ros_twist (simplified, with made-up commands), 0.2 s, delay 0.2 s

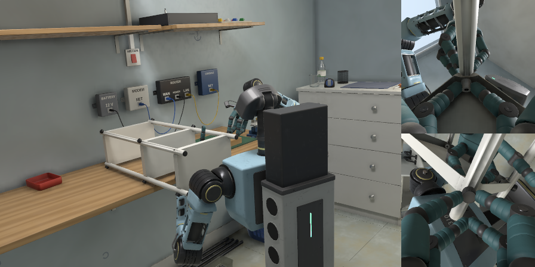R 288 -15 987, -24 64 -73, 56 -52 -64, 10, tips 18 -12 130, 19 15 131, -19 5 127, -19 -4 128. L 315 33 960, -20 -70 68, -19 71 68, 112, tips 19 92 115, 19 -92 115, -19 -14 131, -19 10 131. Base. Camera -992 760 1346, 87 -43 -23, -45 -89 -8

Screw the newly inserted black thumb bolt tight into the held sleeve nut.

right_twist: {linear: {x: -0.005, y: 0.010, z: 0.011}, angular: {x: -0.19, y: 0.64, z: -0.66}}
right_gripper: {position: 0.000}
right_thumb: {thumb_x: 0.000, thumb_y: 0.000, thumb_z: 0.000}
right_index: {index_x: 0.000, index_y: 0.000, index_z: 0.000}
right_middle: {middle_x: 0.000, middle_y: 0.000, middle_z: 0.000}
right_ring: {ring_x: 0.000, ring_y: 0.000, ring_z: 0.000}
left_twist: {linear: {x: 0.000, y: 0.000, z: 0.000}, angular: {x: 0.00, y: 0.00, z: 0.00}}
left_gripper: {position: 0.112}
left_thumb: {thumb_x: 0.000, thumb_y: 0.000, thumb_z: 0.000}
left_index: {index_x: 0.000, index_y: 0.000, index_z: 0.000}
left_middle: {middle_x: 0.000, middle_y: 0.000, middle_z: 0.000}
left_ring: {ring_x: 0.000, ring_y: 0.000, ring_z: 0.000}
cmd_vel: {linear: {x: 0.000, y: 0.000}, angular: {z: 0.00}}
